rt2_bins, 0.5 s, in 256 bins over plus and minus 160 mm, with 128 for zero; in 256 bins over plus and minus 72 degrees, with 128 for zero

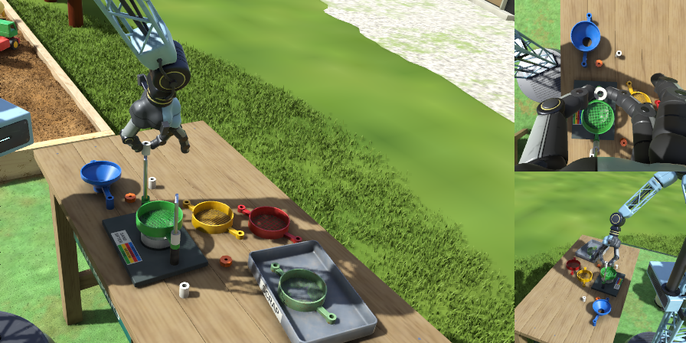R 307 451 1006, -39 19 -90, 44 90 0, 15, tips 0 -20 175, 30 95 176, 0 18 177, -30 95 176. Base. Camera 1096 -392 1652, -41 75 -52, 83 54 12

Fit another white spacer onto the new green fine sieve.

0 128 128 107 128 128 128 255 128 128 128 128 128 128 128 128 128 128 128 128 128 128 128
